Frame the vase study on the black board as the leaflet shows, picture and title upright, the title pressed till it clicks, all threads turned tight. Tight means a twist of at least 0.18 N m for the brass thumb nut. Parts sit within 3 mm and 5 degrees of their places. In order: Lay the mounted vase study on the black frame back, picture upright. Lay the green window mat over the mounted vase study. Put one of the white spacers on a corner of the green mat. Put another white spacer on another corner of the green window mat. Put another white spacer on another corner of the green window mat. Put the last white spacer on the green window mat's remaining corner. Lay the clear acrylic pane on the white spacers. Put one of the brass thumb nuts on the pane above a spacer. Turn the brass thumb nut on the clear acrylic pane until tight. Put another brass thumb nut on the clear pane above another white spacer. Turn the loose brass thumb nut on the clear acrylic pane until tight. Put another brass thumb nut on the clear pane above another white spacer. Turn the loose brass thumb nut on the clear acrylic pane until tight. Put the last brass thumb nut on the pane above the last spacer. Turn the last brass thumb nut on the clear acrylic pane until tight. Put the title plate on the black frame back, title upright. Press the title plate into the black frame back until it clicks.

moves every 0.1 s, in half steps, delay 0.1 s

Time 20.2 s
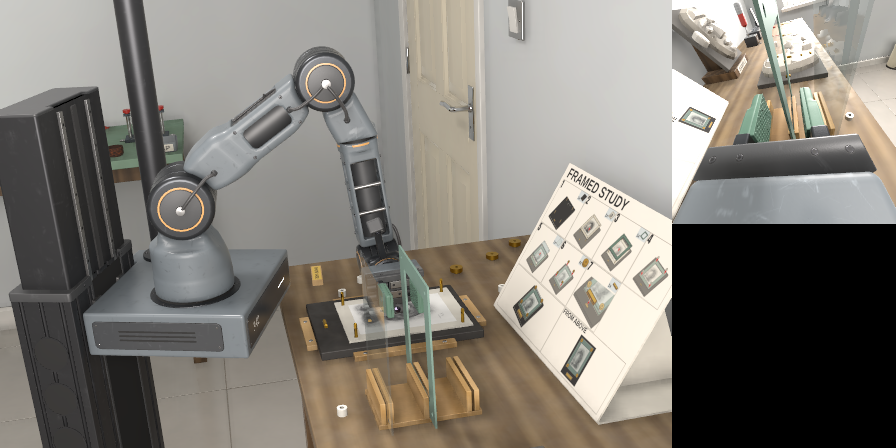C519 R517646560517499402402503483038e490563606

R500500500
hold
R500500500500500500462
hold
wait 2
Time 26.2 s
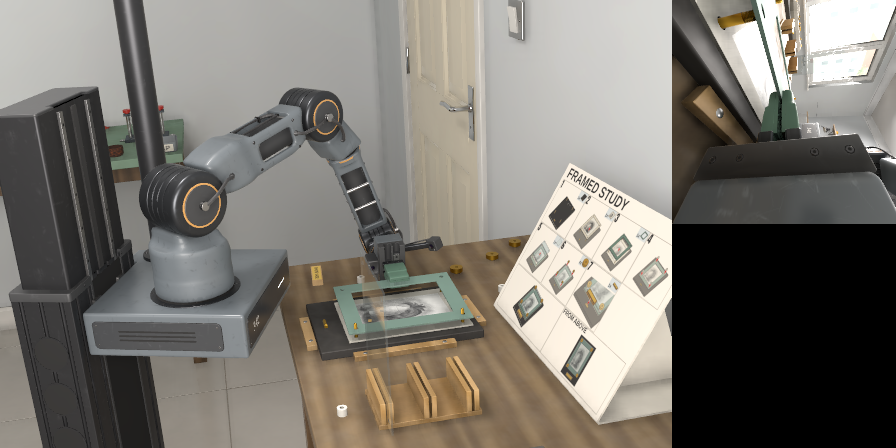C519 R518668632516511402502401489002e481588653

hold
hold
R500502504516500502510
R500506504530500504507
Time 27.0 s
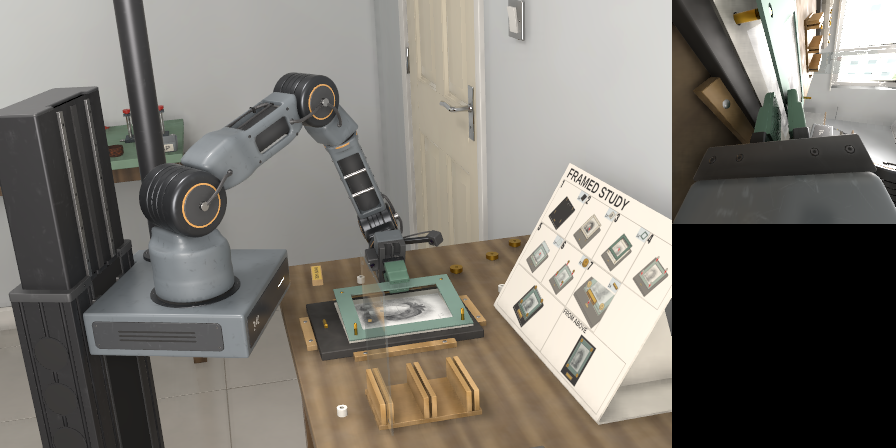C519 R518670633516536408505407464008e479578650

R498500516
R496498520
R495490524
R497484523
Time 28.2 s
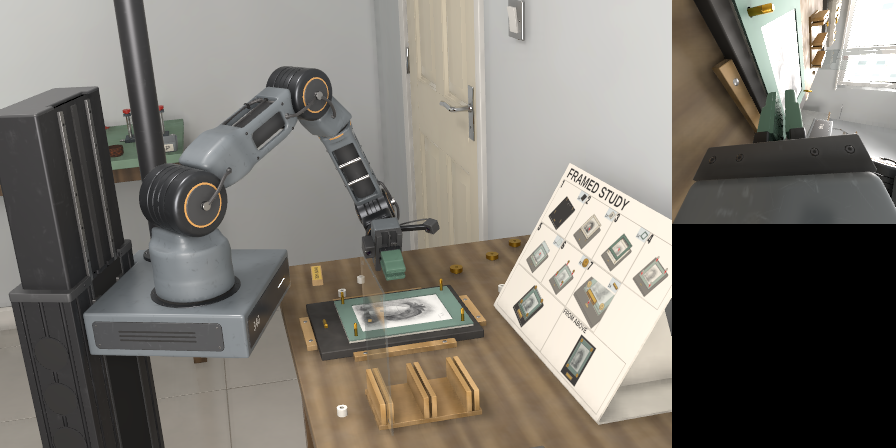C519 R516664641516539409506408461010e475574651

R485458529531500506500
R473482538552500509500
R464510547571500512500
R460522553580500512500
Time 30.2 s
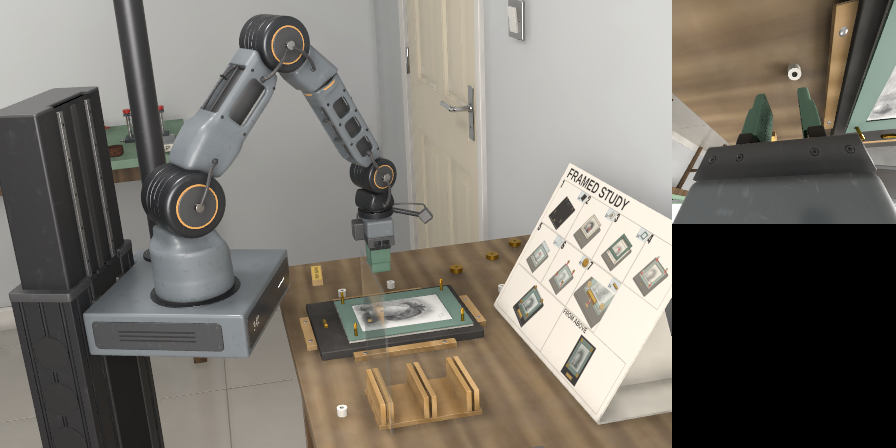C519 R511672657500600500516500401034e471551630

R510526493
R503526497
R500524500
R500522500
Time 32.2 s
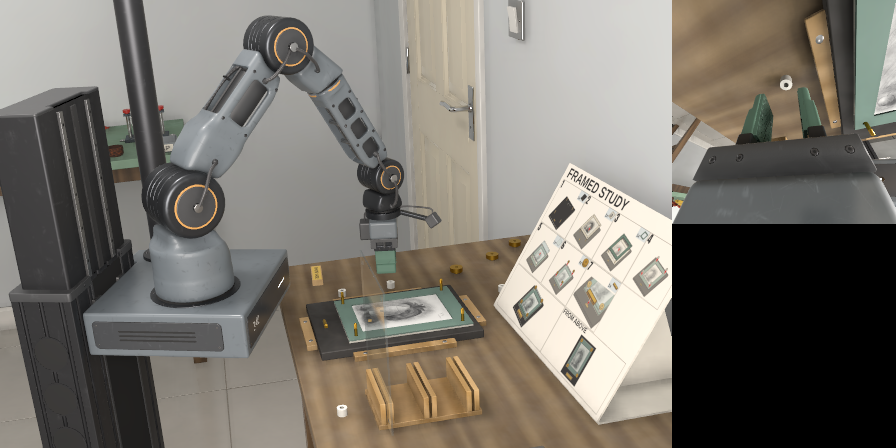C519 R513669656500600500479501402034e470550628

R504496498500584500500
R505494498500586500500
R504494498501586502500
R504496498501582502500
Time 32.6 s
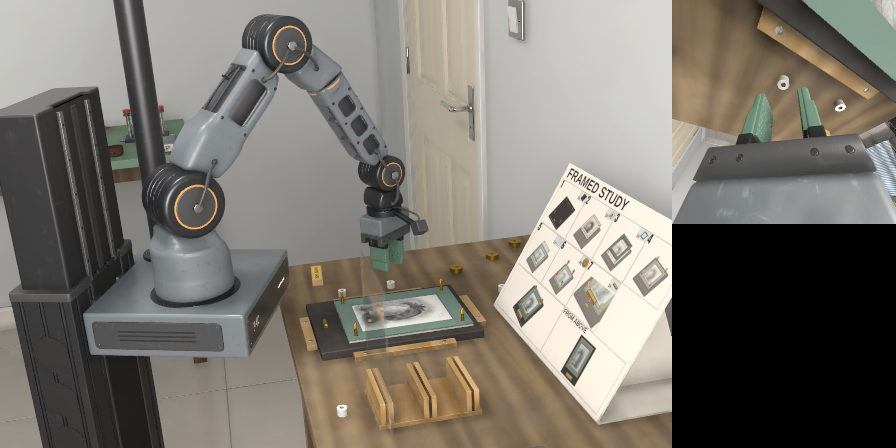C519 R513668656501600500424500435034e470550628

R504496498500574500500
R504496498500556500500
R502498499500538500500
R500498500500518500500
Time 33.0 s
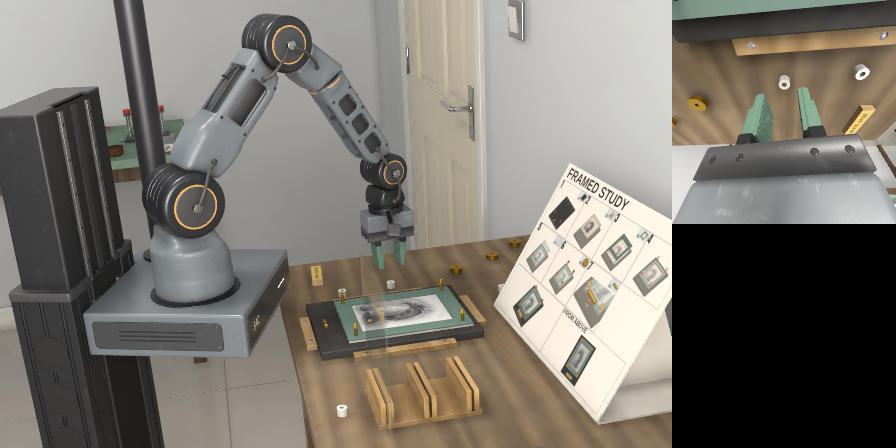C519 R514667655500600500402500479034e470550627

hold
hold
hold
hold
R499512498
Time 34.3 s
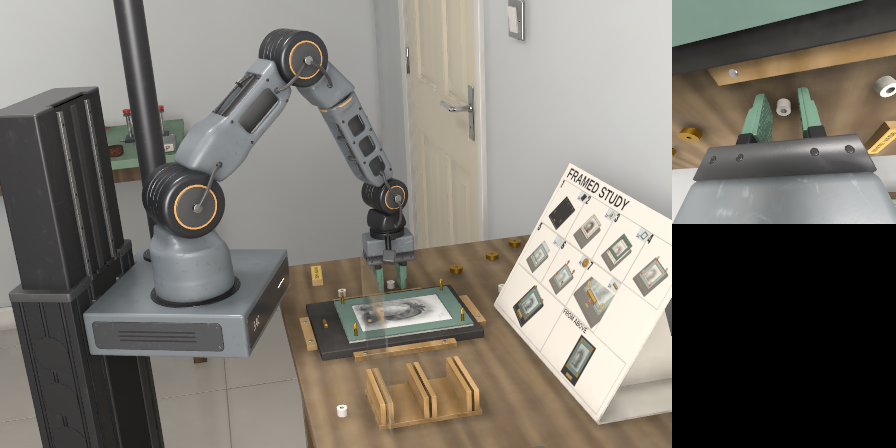C519 R514680655500600500401500483033e477557631

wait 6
R500504500500500500466
hold
hold
hold
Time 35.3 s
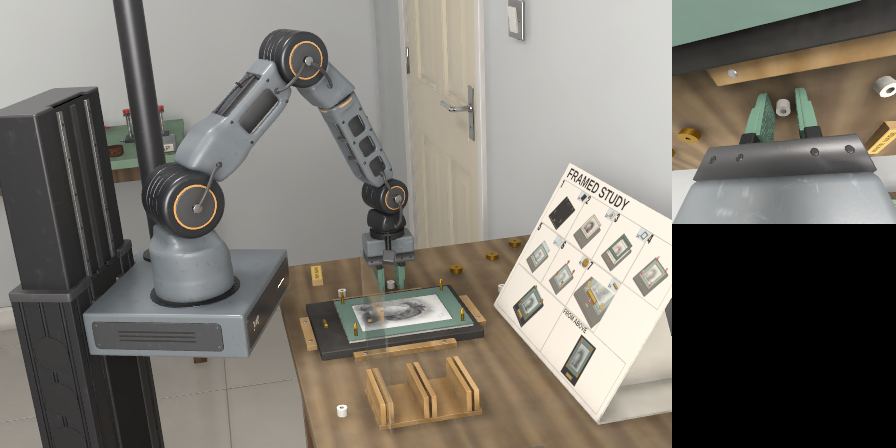C519 R514680655500600500401500483020e477557631

hold
hold
hold
hold
R500484500
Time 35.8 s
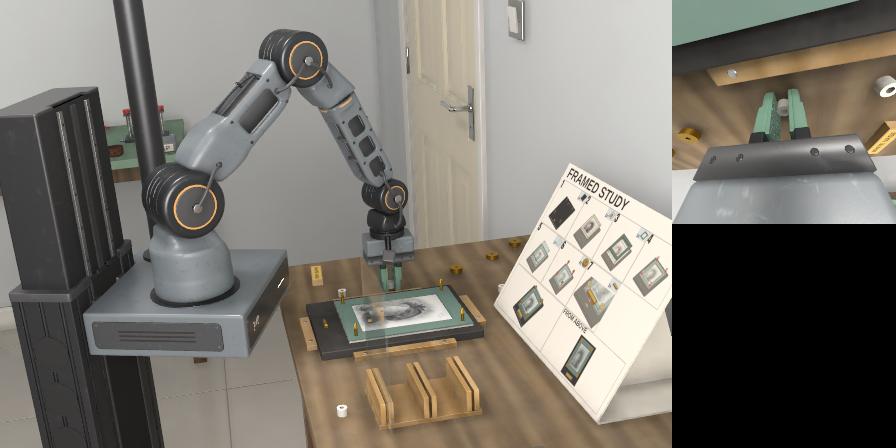C519 R514680655500600500401500484014e477557631

R502464499502502499500
R505442496502510499500
R510434489500522500500
R522448481498542501500
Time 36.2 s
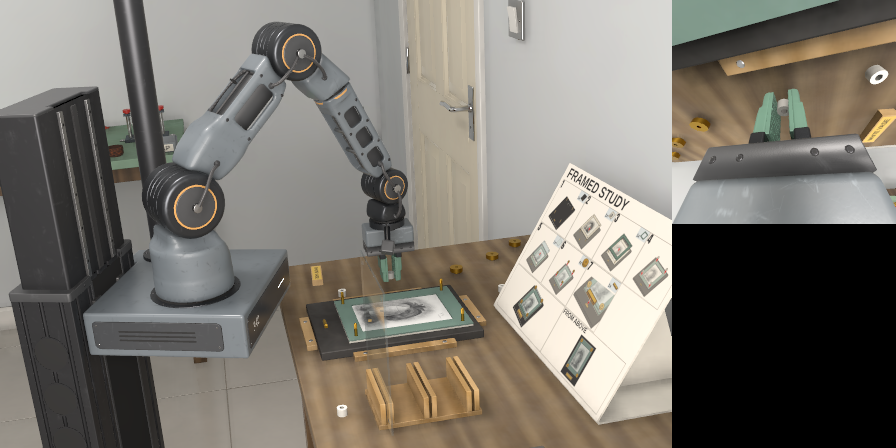C519 R515671655501600501401501489014e472551627

R532470474500560500500
R539486469501570502500
R542492466501576502500
R542494466500578500500
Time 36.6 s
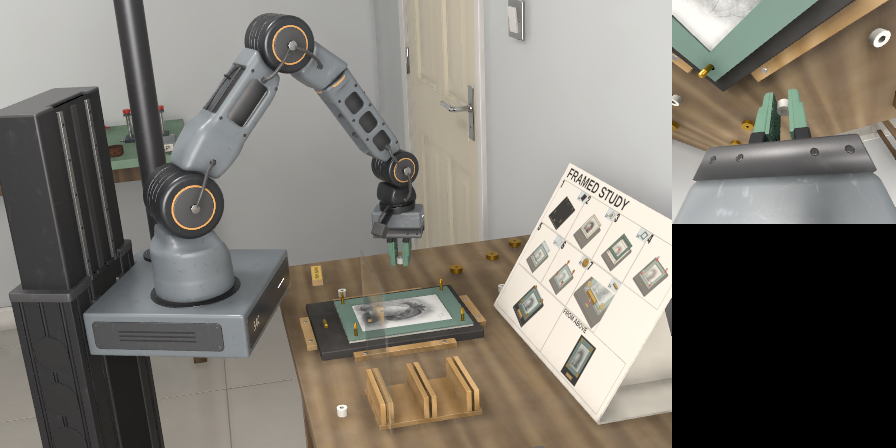C519 R522664649500600501406500535014e473550623

R542494466500580500500
R542496466500580500500
R542496466500578500500
R539500469500572500500
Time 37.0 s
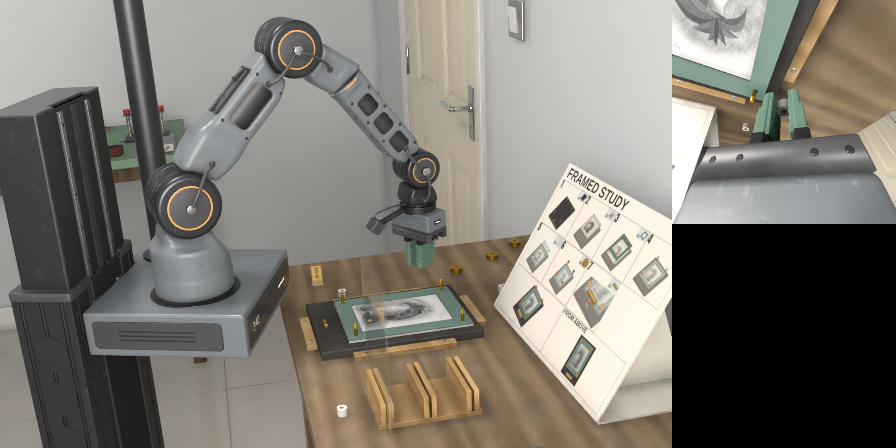C519 R531663641500600501444499583014e477552619

R532506473500562500500
R522510481500544500500
R513512490500524500500
R505508496499510498500
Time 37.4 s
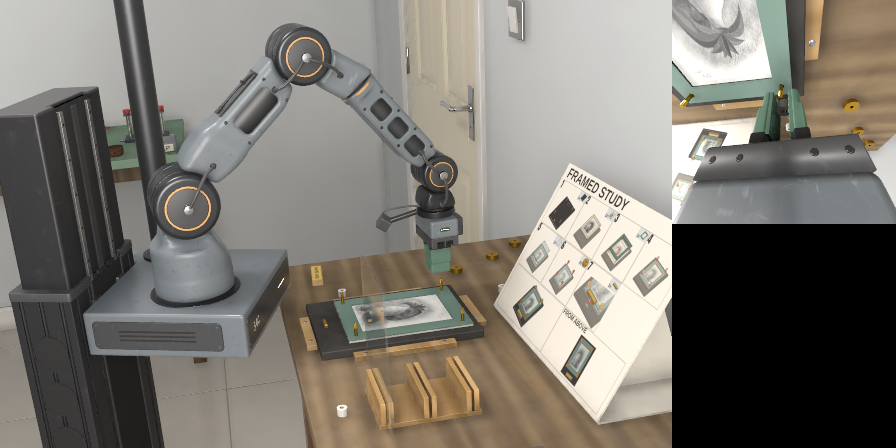C519 R537665636500600501482499598014e481555617

R502502499499504498500
R500500500
hold
hold
hold
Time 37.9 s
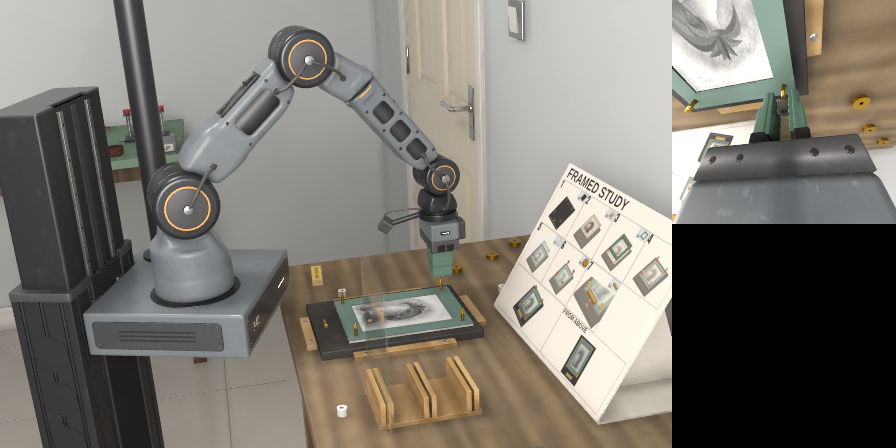C519 R538665636501600500484500599014e481555617

hold
R500506500
R499512498
R499514498
R499512498
R500512500
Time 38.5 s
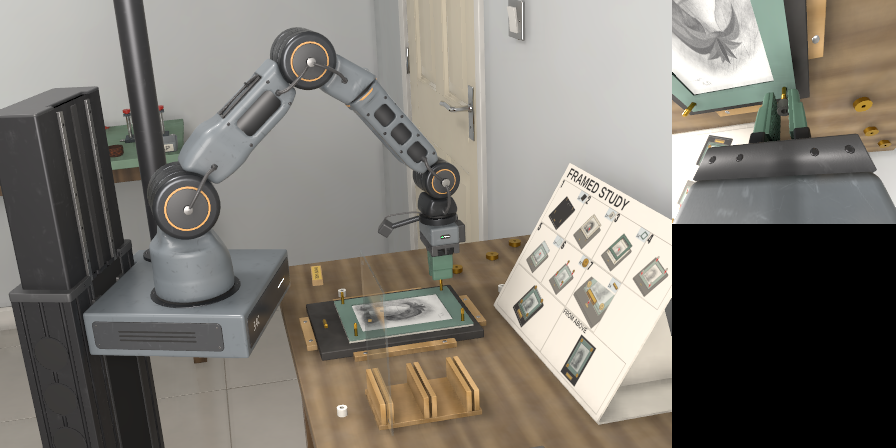C519 R538668635500600500484500599014e482556617

R502510499
hold
R500502500
hold
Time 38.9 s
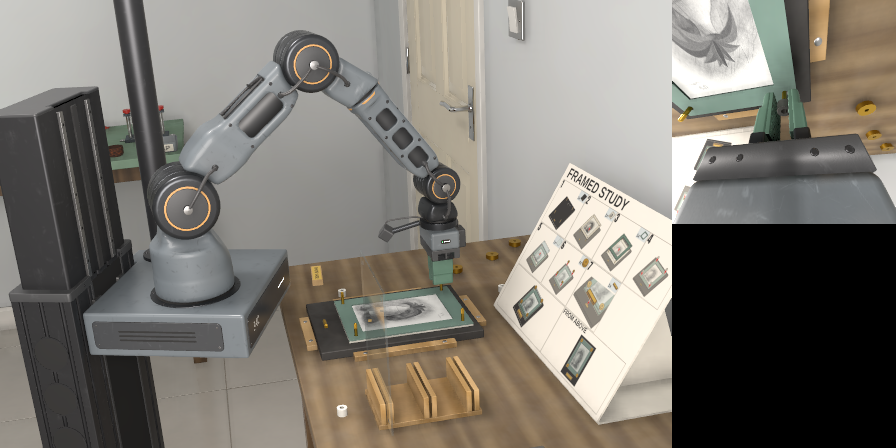C519 R538670635501600500484500599014e483557618

R500500500
R500500500
R503504501
R503510501
R502510499
R500506500500500500500
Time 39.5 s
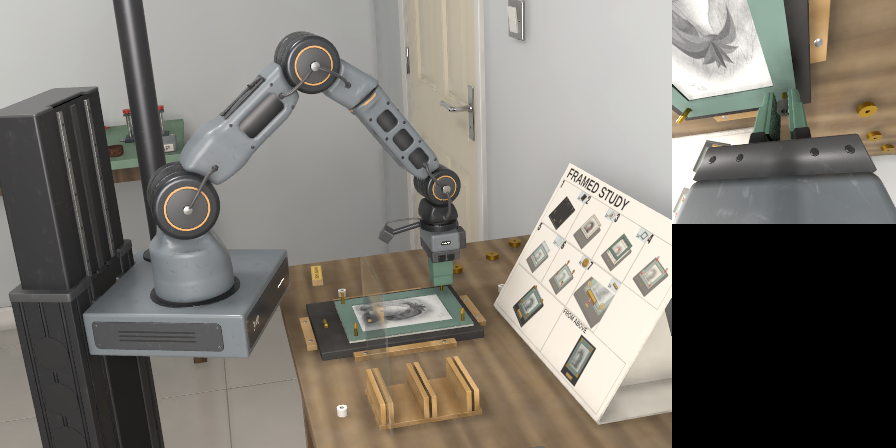C519 R538671636500600500484500599014e483558618

R497504499
R496506500
R497510499
R499514498
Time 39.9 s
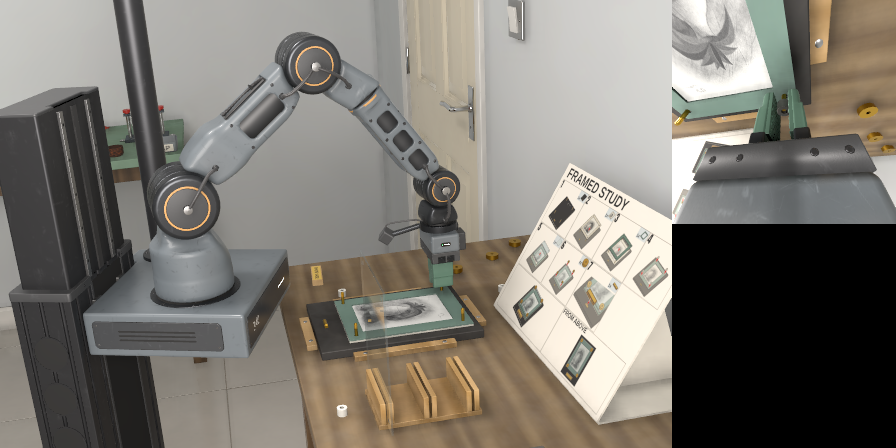C519 R538672635500600500484500599014e484558618

R502514499
R500514500
R500510500
hold
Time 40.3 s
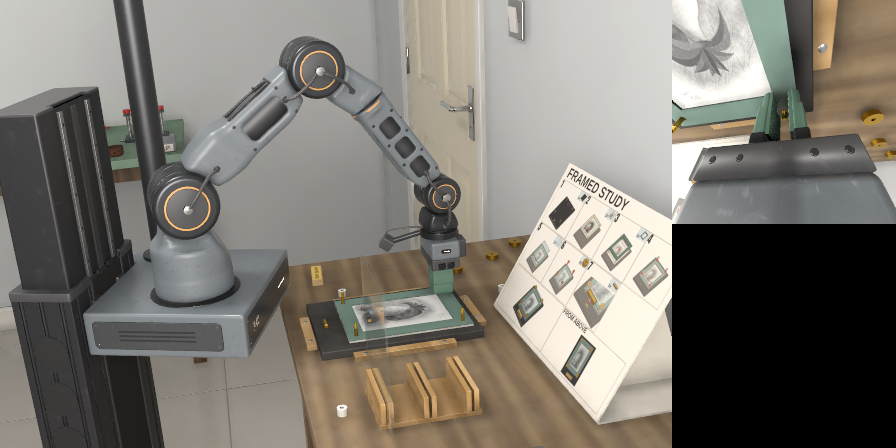C519 R538674635500600500484500599014e485560618

hold
R500502500500500500512
hold
hold
hold
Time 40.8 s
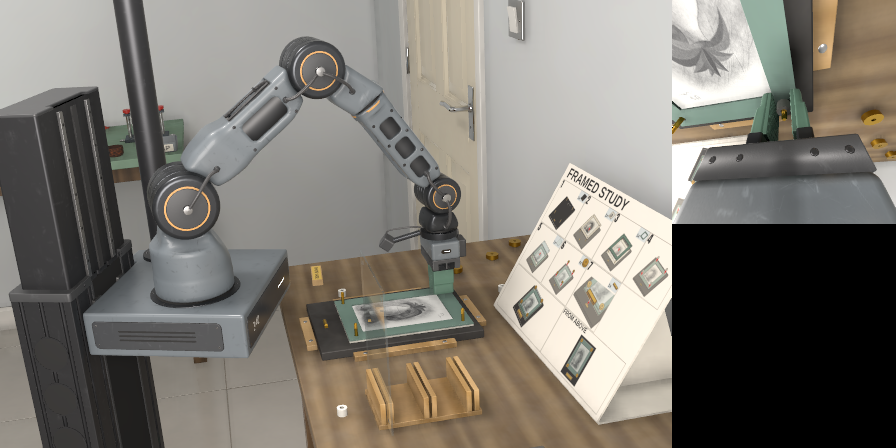C519 R538674636500600500484500599026e485560618

hold
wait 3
R498486501500498500508
R494466501500494500500
R476450506500478500500
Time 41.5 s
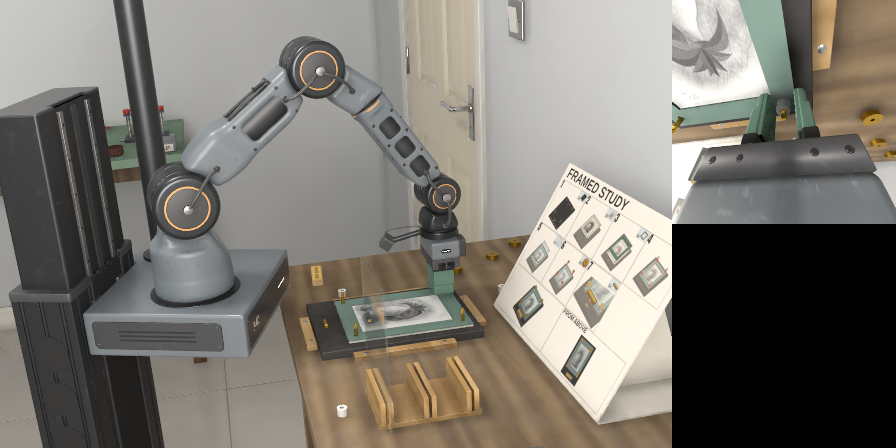C519 R537671636500600500482500598026e483558618

R456444515500458500500
R434454523500440500500
R418470528500424500500
R413484531500418500500
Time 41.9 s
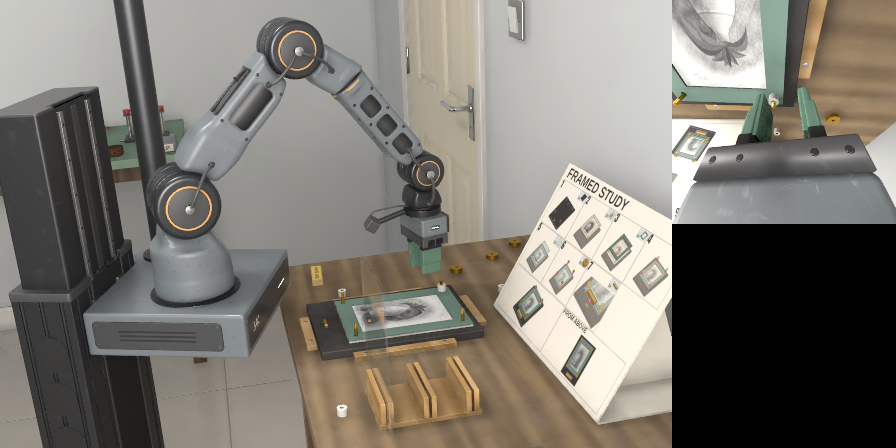C519 R526662639500600500449500586034e472547618

R411492531500416500500
R411506531498414501500
R411520531498414501500
R415528530501418502500
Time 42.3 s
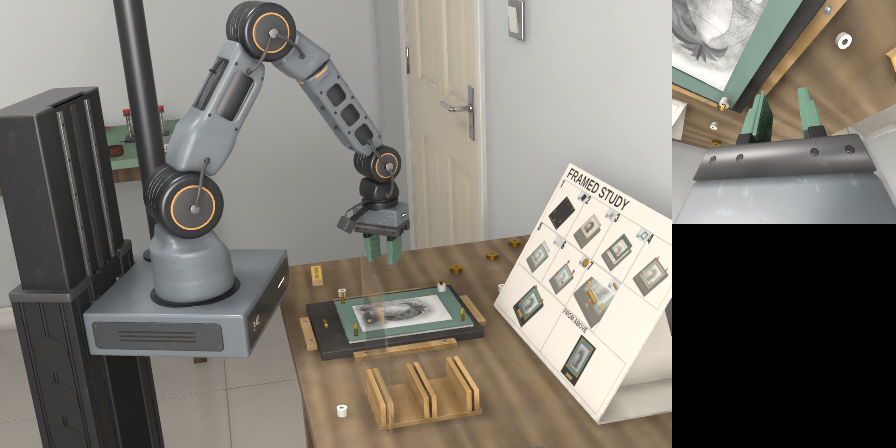C519 R506661646501600500407501537034e462543622

R422528526501426502500
R438520519500444500500
R462512513500464500500
R483506506501482502500
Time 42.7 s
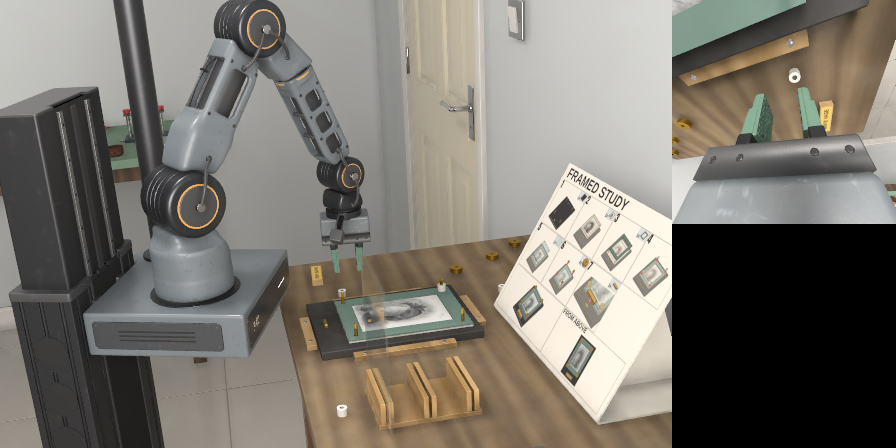C519 R491667651500600500401500488034e459542626

hold
R500500500
R500500500
hold
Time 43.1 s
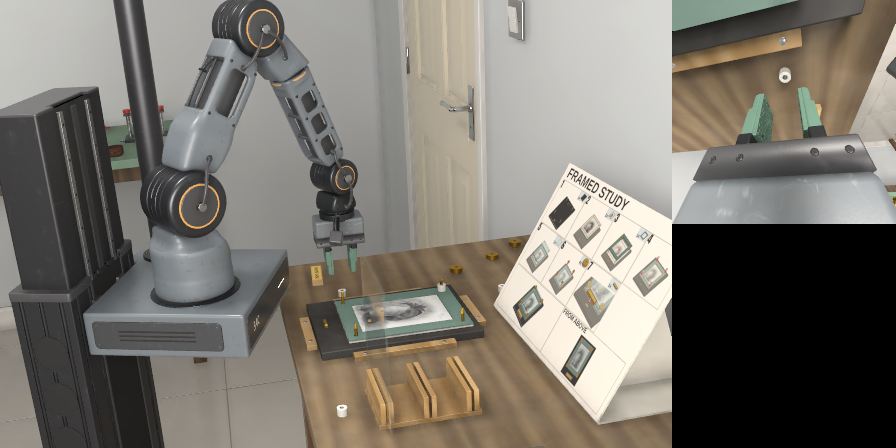C519 R490667652500600500401500483034e459542626

hold
R499512498
R497524499
R496538500
R496546500
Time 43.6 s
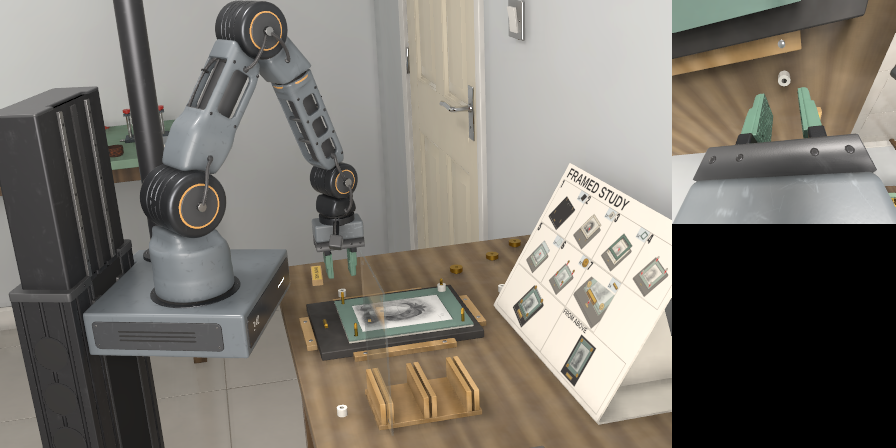C519 R489671652500600500401500483034e462545629

R497544499
R499534498
R500520500
R500510500
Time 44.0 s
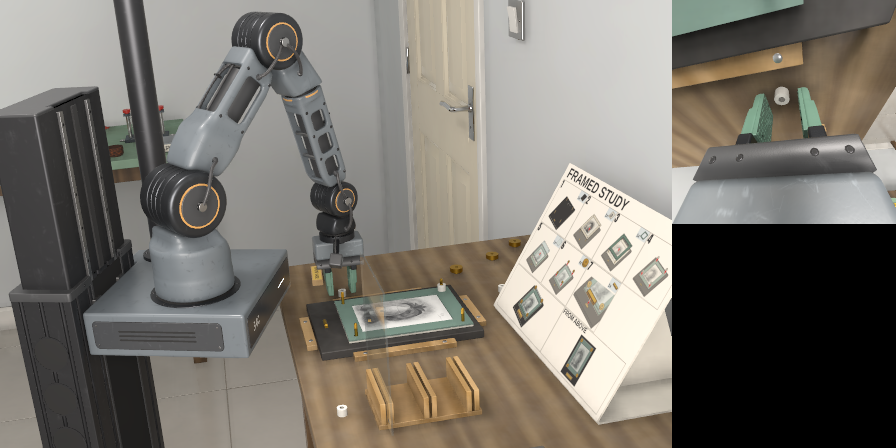C519 R489680652499600500401499483034e467550633

R500506500
hold
hold
hold
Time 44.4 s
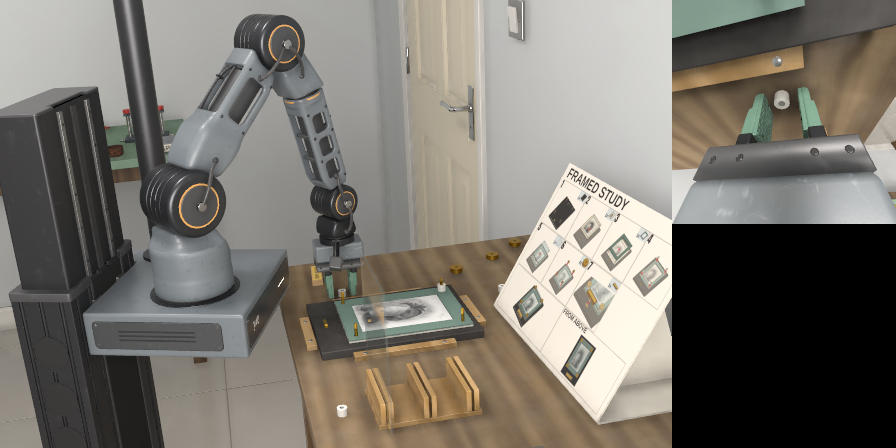C519 R489680652500600500401500483034e467550633

hold
hold
hold
R500504500500500500466
R500502500
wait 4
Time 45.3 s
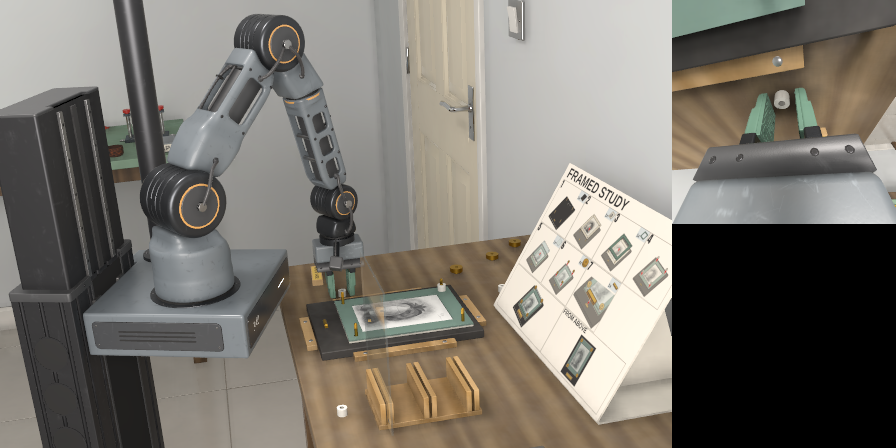C519 R489680652500600500401500483016e467550633

hold
hold
R500486500
R499466498500502500500
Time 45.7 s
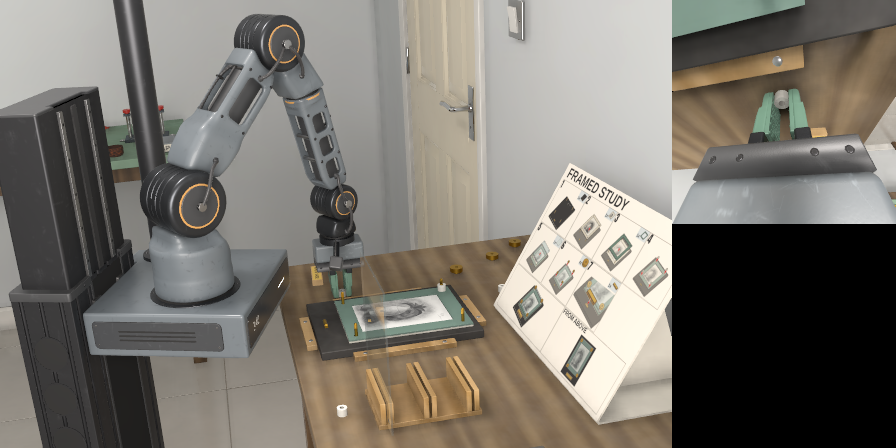C519 R489679652500600500401500483015e466549632

R499444494500506500500
R502434486500514500500
R504446470500530500500
R505466454500548500500
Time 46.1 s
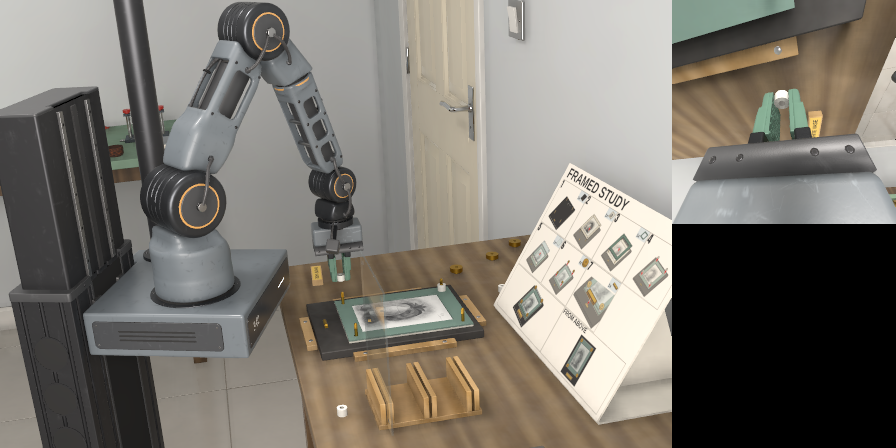C519 R489667649500600500400500492015e458541624

R507480442500560500500
R509490437500564500500
R508498439500562500500
R507502448498554501500
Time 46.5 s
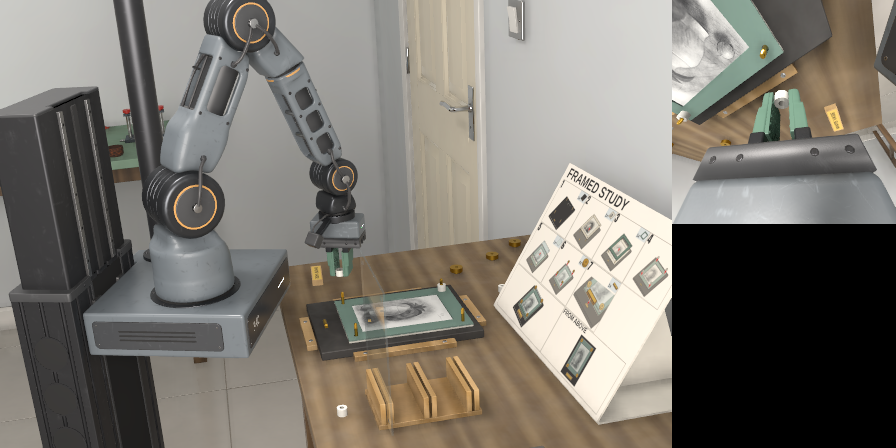C519 R491664636500600501407500537015e457538616

R506508464498536501500
R502512479500520500500
hold
R499502498
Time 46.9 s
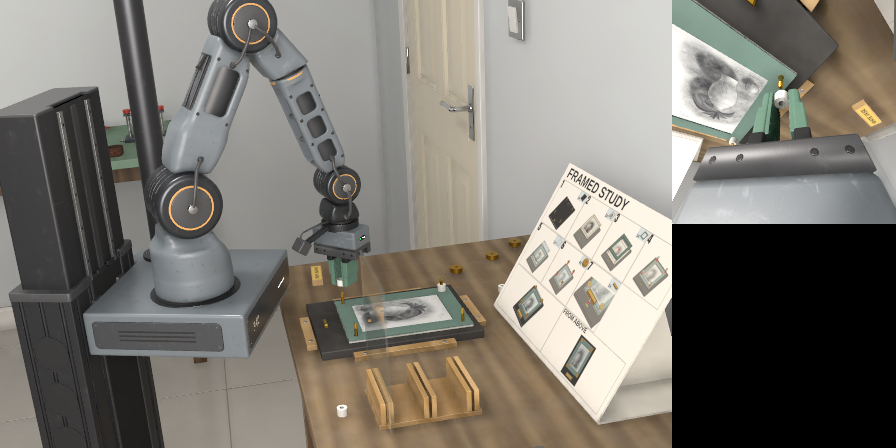C519 R492665630500600500419500558015e458539614

hold
R500500500500500500500
hold
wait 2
R503506501
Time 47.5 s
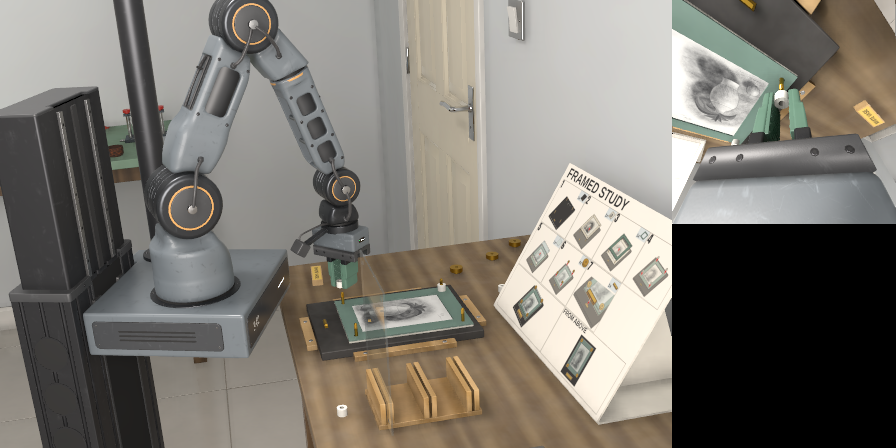C519 R491665630500600500419500558015e458539614

R503512501
R503514501
R500512500
R500510500
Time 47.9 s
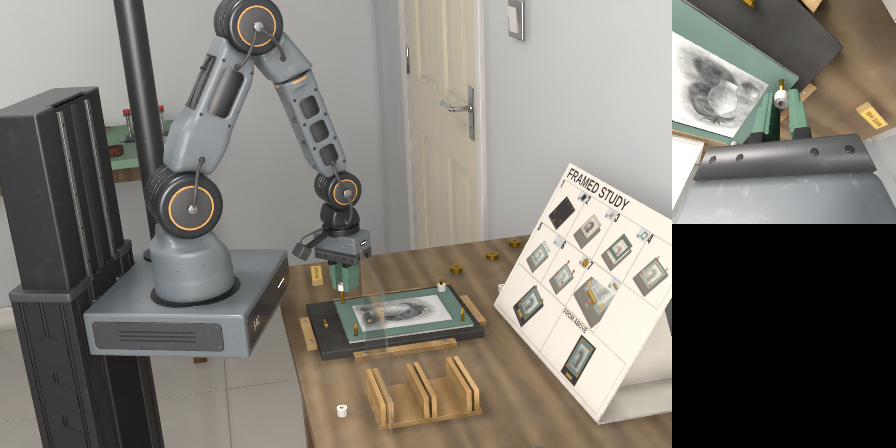C519 R492668630500600500419500558015e461540616

R500510500
hold
hold
hold
